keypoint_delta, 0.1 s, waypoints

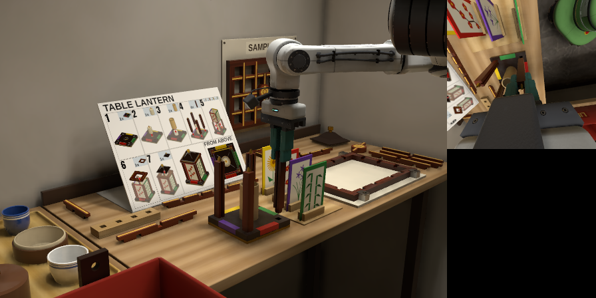R 133 327 1091, -1 100 0, 64 0 -76, 17. Base. Camera 511, 0 28 96, 100 0 0

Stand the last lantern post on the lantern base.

R501508500510501487488501513 B500500500
